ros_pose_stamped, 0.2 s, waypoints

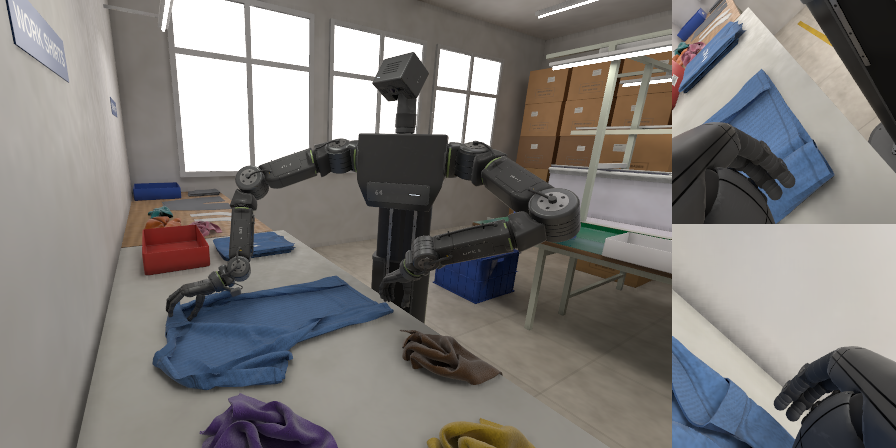R 502 -527 30, 38 -32 -87, 66 -57 50, 40, tips 13 13 105, 18 65 105, 4 65 105, -11 66 102, -23 68 92. L 258 42 72, 0 0 -100, 58 81 0, 35, tips 13 -15 104, 18 -64 106, 3 -63 105, -11 -64 103, -23 -66 92. Base. Camera 1142 157 514, -92 -32 -24, -34 94 3
right_pose: {position: {x: 0.5018, y: -0.5273, z: 0.0297}, orientation: {x: 0.878, y: 0.403, z: 0.109, w: 0.235}}
right_gripper: {position: 0.0398}
right_thumb: {thumb_x: 0.0129, thumb_y: 0.0128, thumb_z: 0.1052}
right_index: {index_x: 0.0176, index_y: 0.0651, index_z: 0.1052}
right_middle: {middle_x: 0.0037, middle_y: 0.0653, middle_z: 0.1052}
right_ring: {ring_x: -0.0106, ring_y: 0.0655, ring_z: 0.1025}
right_little: {little_x: -0.0228, little_y: 0.0677, little_z: 0.0922}
left_pose: {position: {x: 0.2583, y: 0.0422, z: 0.0718}, orientation: {x: 0.306, y: 0.952, z: 0.001, w: 0.001}}
left_gripper: {position: 0.0353}
left_thumb: {thumb_x: 0.0129, thumb_y: -0.0154, thumb_z: 0.1044}
left_index: {index_x: 0.0176, index_y: -0.0637, index_z: 0.1057}
left_middle: {middle_x: 0.0031, middle_y: -0.0630, middle_z: 0.1053}
left_ring: {ring_x: -0.0105, ring_y: -0.0643, ring_z: 0.1026}
left_little: {little_x: -0.0229, little_y: -0.0657, little_z: 0.0915}
base: {forward: 0.0000, left: 0.0000, turn_left: 0.000}

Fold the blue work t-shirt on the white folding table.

right_pose: {position: {x: 0.5090, y: -0.5334, z: 0.0305}, orientation: {x: 0.878, y: 0.403, z: 0.109, w: 0.235}}
right_gripper: {position: 0.0392}
right_thumb: {thumb_x: 0.0129, thumb_y: 0.0128, thumb_z: 0.1042}
right_index: {index_x: 0.0175, index_y: 0.0644, index_z: 0.1052}
right_ring: {ring_x: -0.0106, ring_y: 0.0648, ring_z: 0.1025}
right_little: {little_x: -0.0228, little_y: 0.0679, little_z: 0.0922}
left_pose: {position: {x: 0.2583, y: 0.0423, z: 0.0718}, orientation: {x: 0.306, y: 0.952, z: 0.001, w: 0.001}}
left_gripper: {position: 0.0356}
left_thumb: {thumb_x: 0.0128, thumb_y: -0.0156, thumb_z: 0.1044}
left_ring: {ring_x: -0.0106, ring_y: -0.0649, ring_z: 0.1025}
left_little: {little_x: -0.0228, little_y: -0.0663, little_z: 0.0916}
base: {forward: 0.0000, left: -0.0001, turn_left: 0.000}
